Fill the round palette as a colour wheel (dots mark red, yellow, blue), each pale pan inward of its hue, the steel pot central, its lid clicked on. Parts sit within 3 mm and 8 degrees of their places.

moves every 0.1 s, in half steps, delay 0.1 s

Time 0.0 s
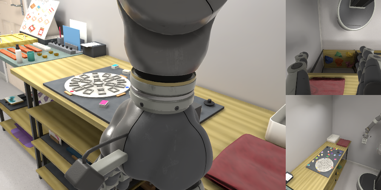C525 R507570305500600500431500572152t500408676i530590678m500590678r470590678e449421298

hold
Ri500503499r500503499
Ri500513494r500513494
Ri500520490r500520490
Ri500528483r500528483
Ri500522485r500522485
Ri500512491r500512491
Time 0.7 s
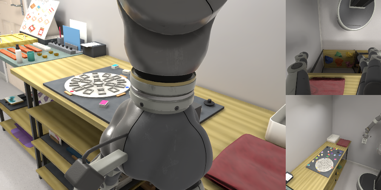C525 R507570305500600500431500572152t500407676i530618663m500590678r470618663e449421298

Ri500506495r500506495
Ri500503497r500503497
Rt500501500m500499500
R499490507500502500500t500509500i500502498m500491500r500502498
R499476518501504502500t500512500m500488500
R499458533501506502500t500511499m500489499
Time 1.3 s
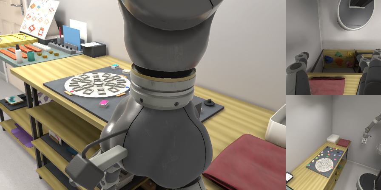C525 R506568307499600500432499573144t500415677i530621660m500582679r470621660e447420299

R500442544503508501500t500509499m500490499
R498428554503508501500t500508500m500489500
R499420562503508503500t500507500m500488500
R498418564502510504500t500507500m500488500
R498422560502510504500t500507500m500488500
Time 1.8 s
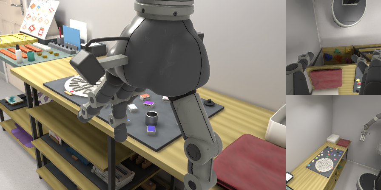C525 R506547322498600502438497579114t500427676i530622660m500564678r470622660e436411305

R499430553503510503500t500507500m500488500
R500444544503510503500t500508500m500488500
R500460530503508503500t500509500m500488500
R500476520t500509500m500488500
R501488508500502500500t500510499m500488500
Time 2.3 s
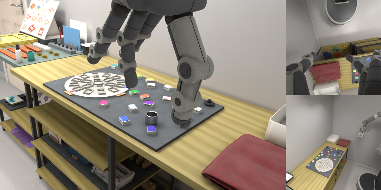C525 R506533333497600505444494583086t500438676i530622660m500547678r470622660e429408308

R499496503t500510499m500488500
Rt500510500m500488500
Rt500509500m500495500
Rt500512500m500495500
Rt500512500m500497500
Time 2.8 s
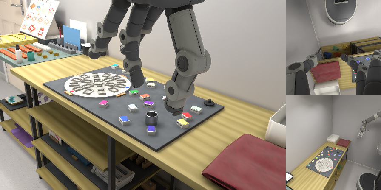C525 R506533333497600505445494583059t500451676i530622660m500533678r470622660e429408309

Rt500512500m500497500
Rt500512500
Rt500503500m500494499
Rt500511497i500499500m500480494r500499500
Rt500501500i500503497m500499500r500503497 B500500503
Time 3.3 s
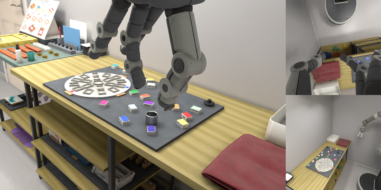C525 R506533333497600505445494583037t500464676i530621660m500524677r470621660e429408309

Rt500511498i500501499m500490497r500501499 B500500512
Rt500500501m500511503 B500500525
Rt500500501i500503497r500503497 B500500539
R499500503i500505496r500505496 B500500551
R499500503 B500500560
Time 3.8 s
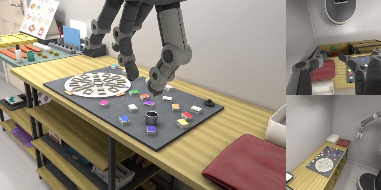C525 R501533348496600504436494576037t500468676i530619662m500529678r470619662e428408314

B500500566
Ri500505496r500505496 B500500570
B500500571
Ri500502498r500502498 B500500570
B500500565
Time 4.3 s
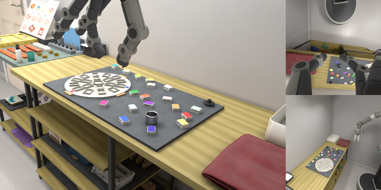C525 R483533379495600503418494556039t500468676i530625657m500530678r470625657e421408327

B500500557
B500500547
B500500535
B500500522
B501500509
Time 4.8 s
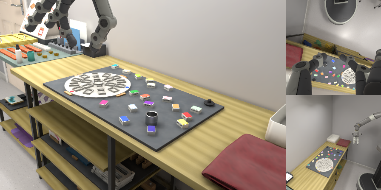C525 R468533395495600502409495542039t500468676i530625657m500530678r470625657e416408334

R503500497 B505500501
B514500499
B524500499
B533500500
B542500500
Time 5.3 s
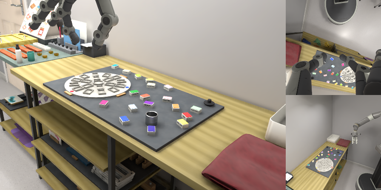C525 R471533404495600503409494542039t500468676i530625657m500530678r470625657e418408343

B549500500
B555500500
R500500504 B560500500
B564500500
B566500500
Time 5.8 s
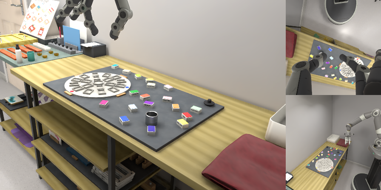C525 R479533435495600502409494542039t500468676i530625657m500530678r470625657e426408374

B566500500
B564500500
B561500500
B558500500
B553500500
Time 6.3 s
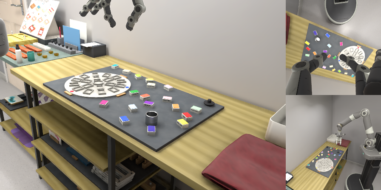C525 R487533470495600502409494542039t500468676i530625657m500530678r470625657e435408408

B546500500
B537500500
B529500500
B520500500
B510500500
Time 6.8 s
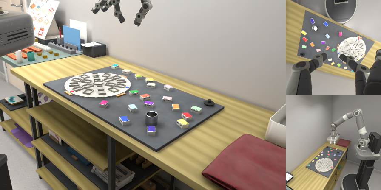C525 R492533489495600502409495542039t500468676i530625657m500530678r470625657e440408427

B502500496
B499500484
B499500468
R504502498 B500500453
B500500442
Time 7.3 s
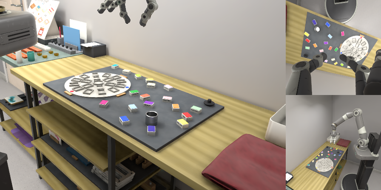C525 R501533480495600503414495550039t500468676i530625657m500530678r470625657e443408424

B500500435
B500500432
B500500433
B500500438
B500500446
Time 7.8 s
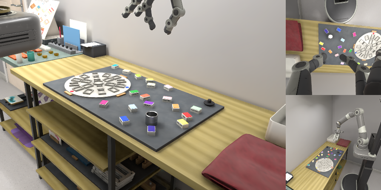C525 R520533452496600504429494570039t500468676i530625657m500530678r470625657e450408412

B500500457
B500500471
B500500487
R499500503500500500500
hold
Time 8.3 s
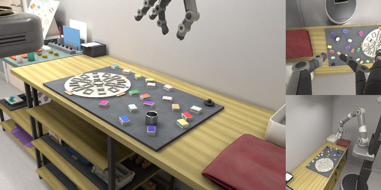C525 R525533441496600505436494577039t500468676i530625657m500530678r470625657e452408408

hold
hold
hold
R500504500
R500516500e500516500
R500528500e498530501
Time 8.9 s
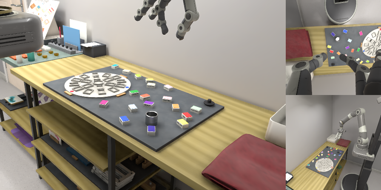C525 R525534441496600505436494576039t500468676i530625657m500530678r470625657e452409408

R500538500e500538500
R500546500e504540500
R500548500e504542500
R500544500e502540499
R500536500e497538499
